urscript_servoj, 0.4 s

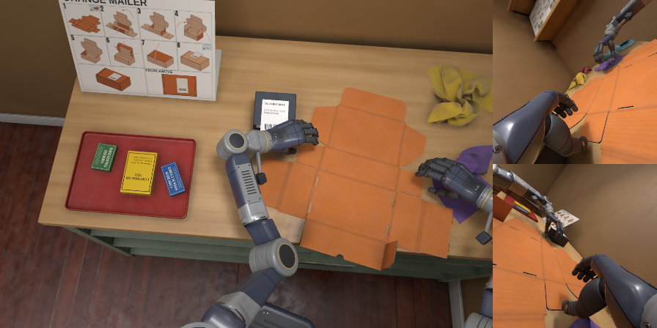R joints 26 68 -41 26 107 -79 -87, 679 -176 917, 18 50 -85, 29 80 53, 52, tips 15 14 125, 21 81 125, 4 80 125, -12 81 122, -28 83 109. L joints -12 57 60 62 22 -92 -84, 660 172 903, 33 -41 -85, -54 66 -53, 52, tips 15 -14 124, 21 -80 125, 4 -80 125, -12 -81 122, -27 -83 110. Torso joints 530. Base. Camera 191 168 1941, 32 12 -94, 37 -93 1
servoj([0.4489, 1.1928, -0.7218, 0.4602, 1.8641, -1.3770, -1.5228]) # right
rq_move(118) # right
set_thumb([0.015, 0.014, 0.125]) # right
set_index([0.021, 0.081, 0.125]) # right
set_middle([0.004, 0.080, 0.125]) # right
set_ring([-0.012, 0.081, 0.122]) # right
set_little([-0.028, 0.083, 0.109]) # right
servoj([-0.2011, 0.9870, 1.0533, 1.0769, 0.3899, -1.6019, -1.4746]) # left
rq_move(117) # left
set_thumb([0.015, -0.014, 0.124]) # left
set_index([0.021, -0.080, 0.125]) # left
set_middle([0.004, -0.080, 0.125]) # left
set_ring([-0.012, -0.081, 0.122]) # left
set_little([-0.027, -0.083, 0.110]) # left
set_torso([0.530])
set_base([0.000, 0.000, 0.0000])

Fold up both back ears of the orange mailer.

servoj([0.3943, 1.2031, -0.6975, 0.3110, 1.8694, -1.3907, -1.6386]) # right
set_thumb([0.016, 0.014, 0.125]) # right
set_index([0.021, 0.080, 0.125]) # right
set_ring([-0.013, 0.080, 0.122]) # right
set_little([-0.028, 0.082, 0.109]) # right
servoj([-0.2103, 0.9620, 1.0619, 1.0733, 0.4020, -1.5778, -1.4905]) # left
set_thumb([0.016, -0.013, 0.124]) # left
set_index([0.021, -0.081, 0.125]) # left
set_base([0.000, 0.000, -0.0001])
